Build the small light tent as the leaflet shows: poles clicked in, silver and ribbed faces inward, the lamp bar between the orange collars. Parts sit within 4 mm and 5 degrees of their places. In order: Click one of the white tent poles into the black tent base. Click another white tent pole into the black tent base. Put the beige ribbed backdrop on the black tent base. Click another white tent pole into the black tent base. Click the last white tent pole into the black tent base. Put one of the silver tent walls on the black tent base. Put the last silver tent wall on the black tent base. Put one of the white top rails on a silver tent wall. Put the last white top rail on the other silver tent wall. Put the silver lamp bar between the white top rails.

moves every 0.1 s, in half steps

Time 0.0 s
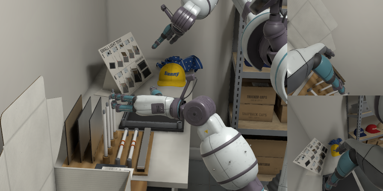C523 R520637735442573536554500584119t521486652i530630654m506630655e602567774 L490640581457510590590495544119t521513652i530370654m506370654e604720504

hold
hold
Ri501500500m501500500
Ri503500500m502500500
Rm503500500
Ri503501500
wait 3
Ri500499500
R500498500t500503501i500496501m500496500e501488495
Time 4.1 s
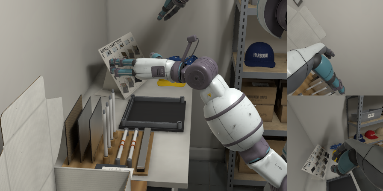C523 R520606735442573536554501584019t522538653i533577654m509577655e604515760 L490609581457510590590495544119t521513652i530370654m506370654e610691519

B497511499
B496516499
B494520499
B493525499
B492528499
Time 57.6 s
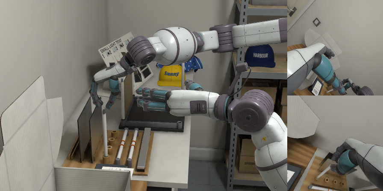C523 R460663616488599504404488527013t522542654i533575655m509575655e582620680 L513609515459510591591495541119t521513652i530370654m506370654e631691450

R501542502t499506500i500495500m500494500
R500526500499500503500t499505500i500495500m500494500
R500510500t500505500i500494500m500494500
Ri500494500m500495500
Rt500503499i500499499m500498499
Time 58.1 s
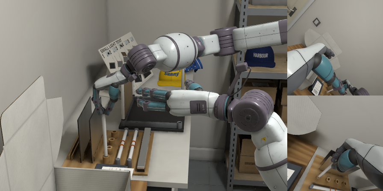C523 R460669616487599504405487527000t521547654i534568655m509567655e583622680 L513609515459510591591495541119t521513652i530370654m506370654e631691450

Rt501507497i499498498m500498498
hold
Rt501508498i499496499m499496498
hold
hold
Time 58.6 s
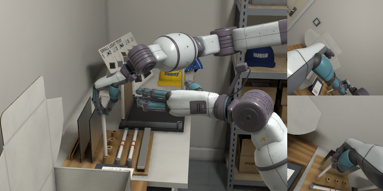C523 R460669616487599504405487527000t522549653i534569655m509565654e583623680 L513609515459510591591495541119t521513652i530370654m506370654e631691450

Rt500504499i500496499m500499500
hold
R500480500e496484505
R500446500i499497499
R502412503
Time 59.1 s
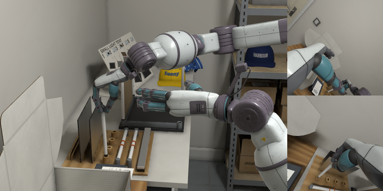C523 R460665616487599504405487527000t521550653i534568655m509565654e582620681 L513609515459510591591495541119t521513652i530370654m506370654e631691450

R509396507t501505499i499497499
R529414525t500504499
R559452551e549468555
R585490575501500497500t501505498i499496499m500498499e580474576
R594500583t501506498e594474579
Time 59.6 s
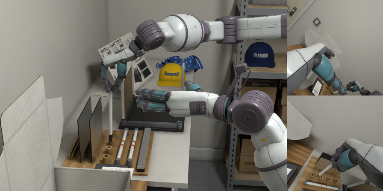C523 R470649624487599504405486527000t521550653i534568655m509565654e590612691 L513609515459510591591495541119t521513652i530370654m506370654e631691450

R594500583
R592500580
R592504580501500497500
R590504581
R590506581500500496500
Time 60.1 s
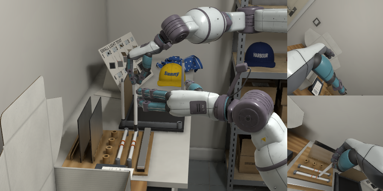C523 R493649645487599505405487526000t521550653i534568655m509564654e616605708 L513609515459510591591495541119t521513652i530370654m506370654e631691450

R592508583
R590510581501500497500
R590512581
R589514579501500497500
R589516582
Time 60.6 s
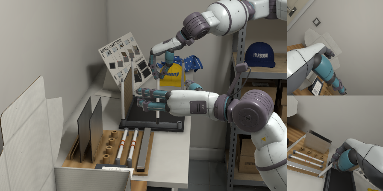C523 R516651665489599506404488526000t521550653i534568655m509564654e645590718 L513609515459510591591495541119t521513652i530370654m506370654e631691450

R586518581501500497500t500504499i499497499m500499500
R584518578t500505499e603432504
R574516570501500497500t500504499
R560514557
R545514543
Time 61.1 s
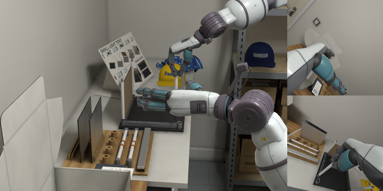C523 R536656683490599507404489526000t521550653i534568655m509564654e668574719 L514609515459510591591495541119t521513652i530370654m506370654e631691450

R528514527
R515512514
R506506506
R501500502
hold
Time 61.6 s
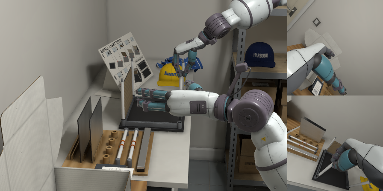C523 R540658687491599506404489526000t521550653i534568655m509564654e672571718 L513609515459510591591495541119t521513652i530370654m506370654e631691450

hold
R498504497
R497508495
R497514495
R498514497
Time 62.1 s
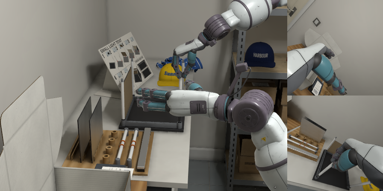C523 R539660686491599506404489526000t521550653i534568655m509564654e671572719 L513609515459510591591495541119t521513652i530370654m506370654e631691450

R501516497
R502516499
R502520503
R501522506
R500518504
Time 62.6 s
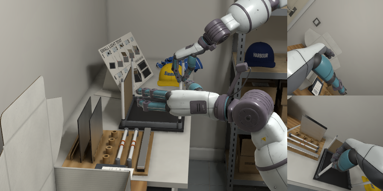C523 R539664687491599506404489526000t521550653i534568655m509564654e670573719 L513609515459510591591495541119t521513652i530370654m506370654e631691450

hold
hold
hold
R501508502
R499516503
R499522503
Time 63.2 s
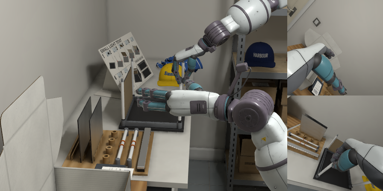C523 R539666687491599506404489526000t521550653i534568655m509564654e669573719 L513609515459510591591495541119t521513652i530370654m506370654e631691450

R498522501
R500520500
R502524499
Rt501505499i499497499m500499500
Rt501506498
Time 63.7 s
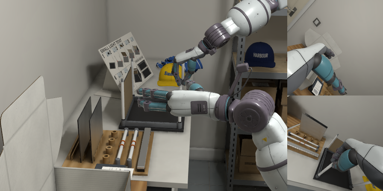C523 R539668687490599507404488526000t521550653i534567655m509564653e669574719 L514609515459510591591495541119t521513652i530370654m506370654e632691450

R500512500i499496499
R500502500
R498496501
R498490501
R500490500
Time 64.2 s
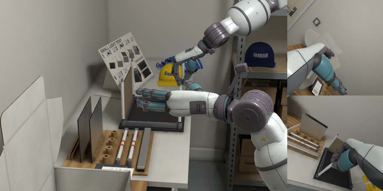C523 R539667687491599506404489526000t521550653i534568655m509564654e669573719 L513609515459510591591495541119t521513652i530370654m506370654e631691450

hold
Ri499496498m500498499
hold
hold
Rt501504499i499498499m500500499
Rt500498500i500503500m500505500
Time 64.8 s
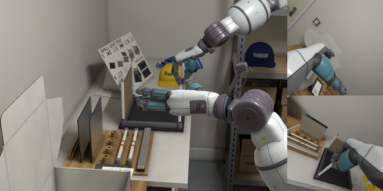C523 R539667687491599506404489526000t521550653i534567655m509564654e669573719 L513609515459510591591495541119t521513652i530370654m506370654e631691450

Rt500490500i500508500m500512500
Rt500488500i500508500m500512501
Ri500509500m501511501
Ri500504500m500505500
Rm500501500
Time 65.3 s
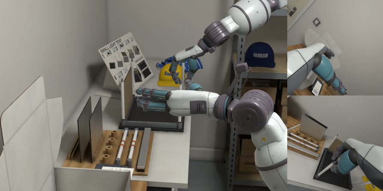C523 R539666687491599506404489526020t521538653i534578655m509578654e669573719 L513609515459510591591495541119t521513652i530370654m506370654e631691450

hold
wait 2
R497466499t500499500i500501500m500501500
R491438496
R460442480496498500500
R428480462488494500500
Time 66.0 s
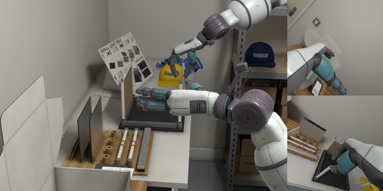C523 R537657686490599506404489526021t521538653i534579655m509579655e669572719 L514609515459510591591495541119t521513652i530370654m506370654e631691450

R401510452485494498500
R392522455486494499500
R392522455486494499500
R394518456487494501500
R396514455487494501500
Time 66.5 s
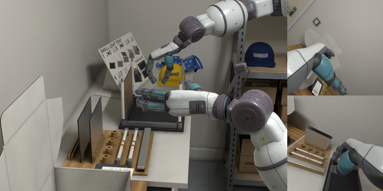C523 R511661674492599492403494522021t521537653i534579655m509579655e646590718 L513609515459510591591495541119t521513652i530370654m506370654e631691450

R394514456488494503500e405558478
R391512458488496503500
R389512462488496503500
R389512462488496503500
R390510464488494503500
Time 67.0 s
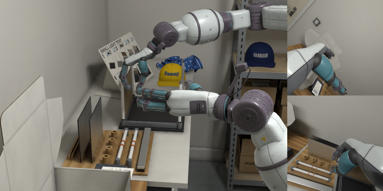C523 R484664663492598480402496518021t521537653i534579655m509579655e622604711 L513609515459510591591495542119t521513652i530370654m506370654e631691450

R390510461488494503500
R391510463488496503500e404536445
R390512461489496502500e406530440
R390510464489496502500
R395512465489496502500
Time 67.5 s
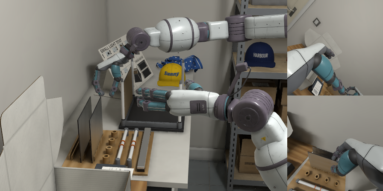C523 R457666652494595469401498513021t521537653i534579655m509579655e597614696 L513609515459510591591495542119t521514652i530370654m506370654e631691450

R402512468489498502500
R418510472492498502500
R436510478495498503500
R461516489
R479520496499500503500
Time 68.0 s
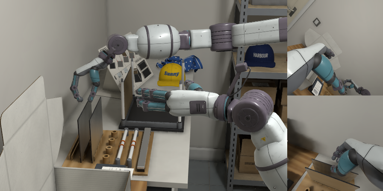C523 R438669645495592462400498510021t521537653i534579655m509579655e580619680 L513609515459510591591495542119t521513652i530370654m506370654e631691450

R494516501
hold
hold
hold
hold
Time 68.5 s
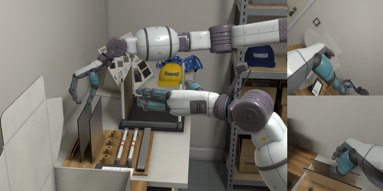C523 R437671645494592462401498510021t521537653i534579655m509579655e580620679 L513609515459510591591495541119t521513652i530370654m506370654e631691450

R500520500499500498500t500503500i500496500m500496500
R500540500t500505500i500495500m500495500e498510492
R500556500i500495500m500495500e497516490
R498546501t500504500i500495500m500495500
R500528500t500504500i500495500m500495500
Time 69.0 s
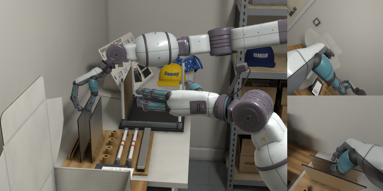C523 R437680645495592461400499510010t522542653i534573655m509573655e579622677 L513609515459510591591495541119t521513652i530370654m506370654e631691450

Rt500504500i500494500m500495500
Rt500504500i500494500m500495500
R501502502t500504500i500495500m500495500
Rt500503499i499498499m500498499
Rt501512496i498495497m500496497
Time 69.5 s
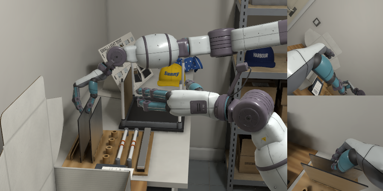C523 R437681645495592461400498510001t522545654i534567655m509567655e579623677 L514609515459510591591495541119t521513652i530370654m506370654e631691450

Rt502520492i498491496m499492495
Rt502522491i498489495m499490494
Rm499490495
Ri497489496
hold
R500480500
R500446500
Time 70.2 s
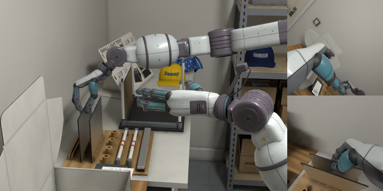C523 R437681645495592462400498510000t522548652i533567655m509567654e579623677 L513609515459510591591495541119t521514652i530370654m506370654e631691450

R500410500
R499388498
R501382497e496448516
R499378498e494444513
R499380503e495446510
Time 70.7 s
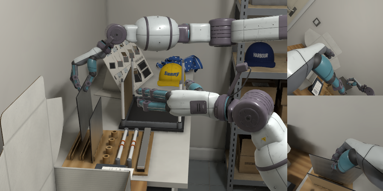C523 R437654645494592462401498510000t522548652i533567655m509567654e579612681 L513609515459510591591495541119t521513652i530370654m506370654e631691450

R498380501e491452505
R503384510499504498500e496452509
R512386523500508500500
R524396548500514500500
R537420573500520500500
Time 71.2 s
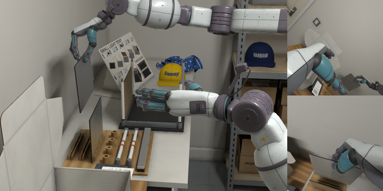C523 R439626650492592462401498515000t522548652i533567655m509567654e580600685 L513609515459510591591495541119t521513652i530370654m506370654e631691450

R546448592500526500500
R548466604500530500500
R550478607500532500500e567480553
R552482606500532500500
R551480605502532499500
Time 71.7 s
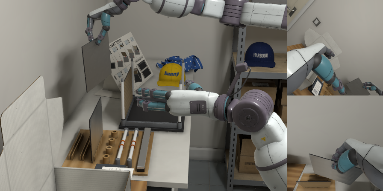C523 R451616675482592465408497540000t522548652i533567655m509567654e596596698 L513609515459510591591495541119t521513652i530370654m506370654e631691450

R551482605502532499500
R551480605503532501500
R552482606503532501500
R552482606500532500500e555482530
R552480606500532500500e550480526
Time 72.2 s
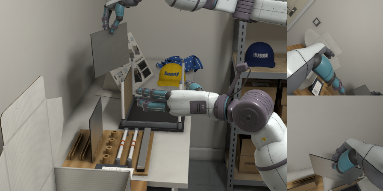C523 R463612702473592472423497564000t522548652i533567655m509567654e611593707 L513609515459510591591495541119t521513652i530370654m506370654e631691450

R551478605502532499500e548482522
R550480603502532499500
R552482602502532499500
R556476602503534501500
R560472597503534501500
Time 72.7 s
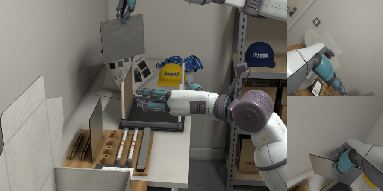C523 R476607728466592481444496583000t522548652i533567655m509567654e622589712 L513609515459510591591495541119t521513652i530370654m506370654e631691450

R565470594502536499500
R570464589500538500500
R571460583503538501500
R575460579503540501500
R577462575502540499500
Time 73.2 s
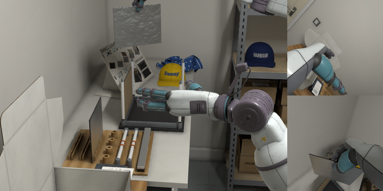C523 R494598751461592494474495596000t522548652i533567655m509567654e632586715 L513609515459510591591495541119t521513652i530370654m506370654e631691450

R580472576502542499500
R579488574502542499500
R573520568502538499500
R561558559502532499500
R545592543502524499500
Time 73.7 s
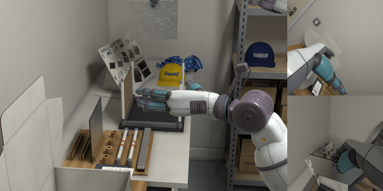C523 R512599769461592508507494600000t522548652i533567655m509567654e641585718 L513609515459510591591495541119t521513652i530370654m506370654e631691450

R526610524500514500500
R511616510499506498500
R505618504
R502620499
R502620499
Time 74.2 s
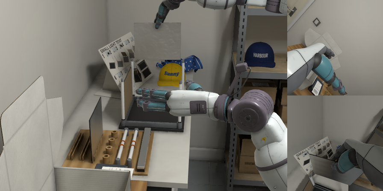C523 R516628773462592511513494599000t522548652i533567655m509567654e647586718 L513609515459510591591495541119t521513652i530370654m506370654e631691450

R502620499
R500620500
R500616500
R502612499
R502598499
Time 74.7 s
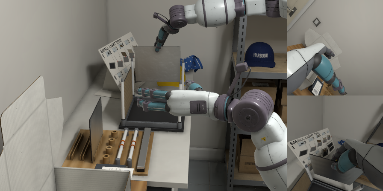C523 R516657773462592510513494599000t522548652i533567655m509567654e645590718 L513609515459510591591495541119t521513652i530370654m506370654e631691450

R502584499e486512497
R500562500e486508497
R500542500
R502526499
hold
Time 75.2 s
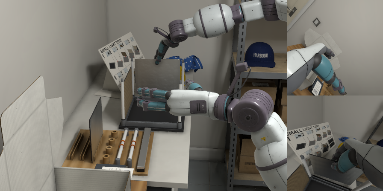C523 R516672772462592510513494599000t522548652i533567655m509567654e642593717 L513609515459510591591495541119t521513652i530370654m506370654e631691450

hold
hold
hold
R501504486501502502500
R502508473505506504500
R501506467
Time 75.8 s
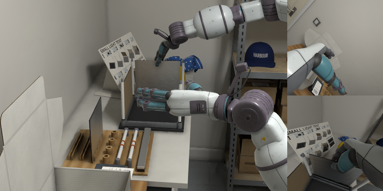C523 R516673770461591512515493599000t522548652i533567655m509567654e642593717 L513609515459510591591495541119t521513652i530370654m506370654e631691450

R497502472
R497502483
R499510491
R501518497
R499522498
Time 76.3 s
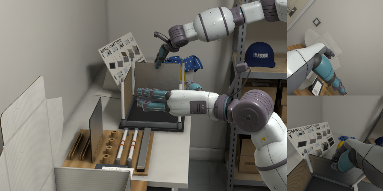C523 R516675766460591514516492598000t522548652i533567655m509567654e642593717 L513609515459510591591495541119t521513652i530370654m506370654e631691450

R500526500
R500526500502500499500
R500518500
hold
hold
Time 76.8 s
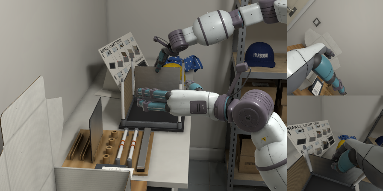C523 R516680766461591514516492598000t522548652i533567655m509567654e641595717 L513609515459510591591495541119t521513652i530370654m506370654e631691450

hold
Rt501510497i499494498m499495498
R500500500t499500500i500499500m500499500
Rt500499500i500501500m500501500
hold
Rt500500499i500501500m500501500
Ri500501500m500501500
Rt500495500i500506500m500506500
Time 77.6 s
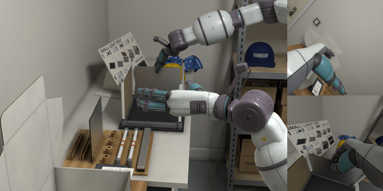C523 R516680766461591514516492598003t522545652i534569655m509569654e641595717 L513609515459510591591495541119t521513652i530370654m506370654e631691450

Rt500490501i500511500m500511500
Ri500509500m500509500
Rt500495501
Rt500499500
Rt500501500
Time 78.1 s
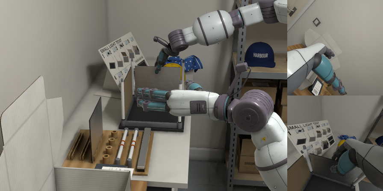C523 R516680766461591514516492598022t522537653i534579655m509579654e641595717 L513609515459510591591495541119t521513652i530370654m506370654e631691450

R500482500
R500448500
R498414497500498500500
R496398486501494497500
R489408462503488493500
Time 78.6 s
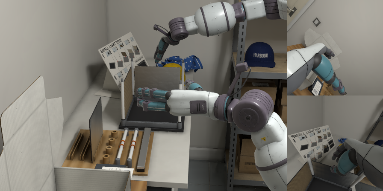C523 R516663764461591514514491599021t522537653i534579655m509579654e644591718 L513609515459510591591495541119t521513652i530370654m506370654e631691450

R478434429507478489500
R470466404510470485500
R465486395510466482500
R466494392510466482500
R466496392510466482500
